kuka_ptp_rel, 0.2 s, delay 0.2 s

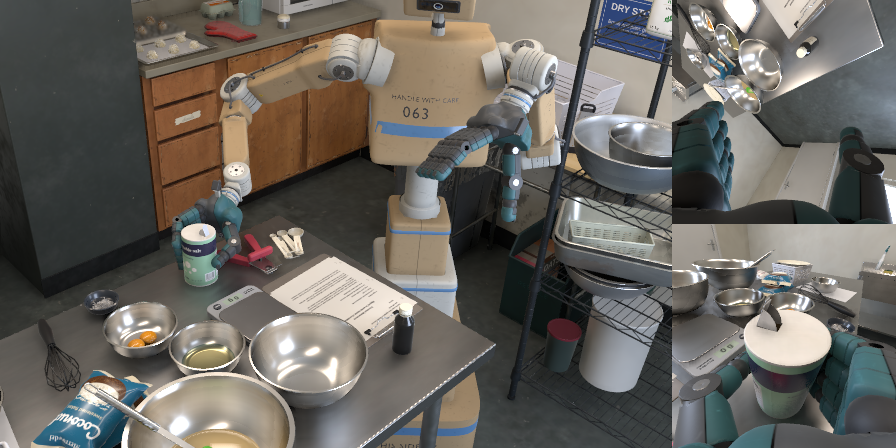R joints -29 61 109 150 23 0, 467 -596 72, 91 -26 -32, -26 -97 5, 71, tips 0 -51 180, 43 46 184, 14 46 184, -14 46 184, -43 46 184. L joints 74 10 78 34 -107 -44, 704 2 412, 48 -42 -77, -4 86 -50, 156, tips 0 97 180, 43 -93 183, 14 -93 183, -14 -93 183, -43 -93 183. Torso joints 588. Camera 1987 -273 1113, -85 1 -53, -1 100 3

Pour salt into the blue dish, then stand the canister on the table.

R: PTP_REL {A1 0.26, A2 -0.40, A3 -0.43, A4 0.10, A5 -0.35, A6 -0.42}
R: GRIP(56.8)
L: PTP_REL {A1 0.08, A2 -0.10, A3 -0.18, A4 -0.12, A5 0.06, A6 -0.04}
